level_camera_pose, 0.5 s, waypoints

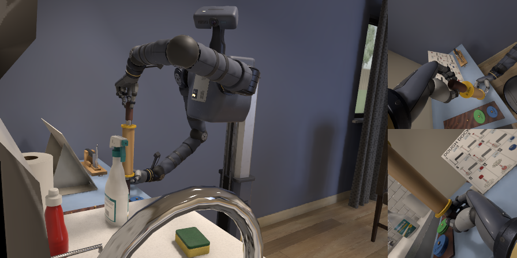R -255 464 1286, -5 3 -100, -99 -16 4, 22, tips 15 28 124, 21 65 126, 5 66 126, -11 64 121, -28 61 109. L -255 140 1281, 0 100 -1, 60 -1 -80, 21, tips 16 -28 124, 24 -65 126, 6 -64 125, -10 -42 56, -22 -41 51. Base. Camera 535, 1 17 99, 100 -7 0
R436616571495503400401484504022t500500500i500500500m500500500r500500500l500500500 L436535570500600499560499420021t500500500i500500500m500500500r500500500l500500500 B500500500

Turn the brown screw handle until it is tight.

R436617572495504400401485504007t501529489i500481493m501493498r500497499 L436535570500600500469500405006t501479493i498511497m500510496l501500500
